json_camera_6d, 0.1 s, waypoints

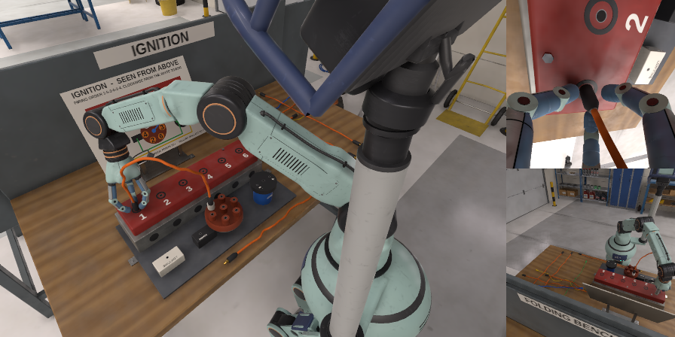R -347 104 821, 10 89 45, 37 38 -85, 28, tips 0 -23 146, 19 11 147, -18 12 147. Base. Camera 1621, 1 -72 -69
{"arm": {"position": [-0.347, 0.104, 0.821], "rotation": [0.926, -0.247, 0.287, 0.365, 0.383, -0.848], "gripper": 0.028, "thumb": [0.000, -0.023, 0.146], "index": [0.019, 0.011, 0.147], "middle": [-0.018, 0.012, 0.147]}, "base": [0.000, 0.000, 0.000]}

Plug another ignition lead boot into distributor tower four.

{"arm": {"position": [-0.350, 0.092, 0.819], "rotation": [0.926, -0.247, 0.287, 0.365, 0.384, -0.848], "gripper": 0.028, "thumb": [0.000, -0.022, 0.147], "index": [0.019, 0.012, 0.147], "middle": [-0.019, 0.012, 0.147]}, "base": [0.000, 0.000, 0.000]}
